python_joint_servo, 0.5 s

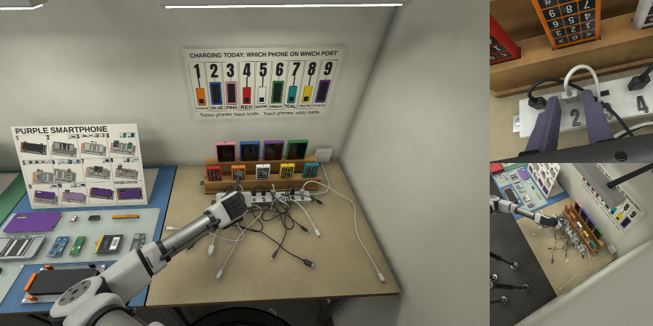R joints -68 62 107 117 -19 -63 -63, 784 10 44, 71 0 -71, 0 -100 0, 26. Torso joints 688. Base. Head -3 44. Camera 252 -4 723, 72 -3 -69, -5 -100 0
arm.servo_j([-1.194, 1.084, 1.874, 2.034, -0.325, -1.108, -1.098])
arm.gripper.move(0.026)
torso.move(0.688)
base.move(0.000, 0.000, 0.000)
head.move(-0.047, 0.767)

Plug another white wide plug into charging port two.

arm.servo_j([-1.204, 1.096, 1.865, 2.070, -0.349, -1.136, -1.095])
arm.gripper.move(0.031)
